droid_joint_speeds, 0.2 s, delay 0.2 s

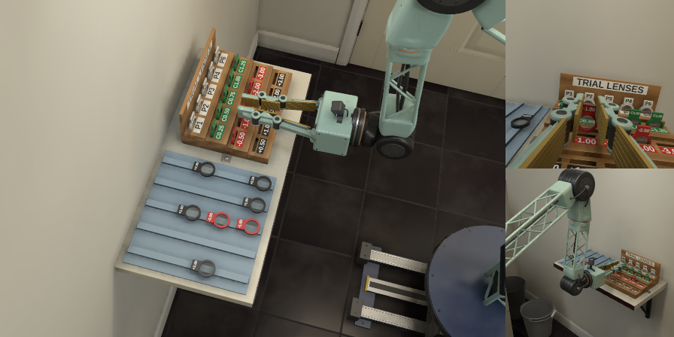R joints -1 61 130 1 -96 1, 910 4 86, 100 0 -8, -1 -100 -1, 22. Torso joints 170. Base. Camera 784 750 1146, 7 -48 -87, -97 -24 6

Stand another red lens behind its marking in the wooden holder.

[0.00, 0.00, 0.00, 0.00, 0.00, 0.00, 0.93, 0.000, 0.000, 0.000, 0.00]
